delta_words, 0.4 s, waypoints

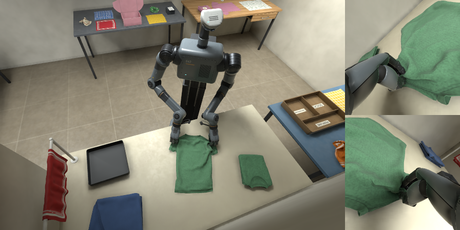R 76 1236 646, 1 100 -1, -28 -1 -96, 0, tips 18 44 120, 25 60 124, 6 61 123, -14 59 121. L 352 1235 632, -1 100 -1, -23 1 97, 0, tips 17 -44 120, 25 -60 124, 6 -60 123, -14 -58 121. Base. Camera 1252, 3 81 59, 100 -4 0

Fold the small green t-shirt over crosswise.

R down 2 tipaway 0t504528485i498480492m500488496r500498500 L down 3 away 1 tipaway 0t505471484i498522491m500511496r500503500
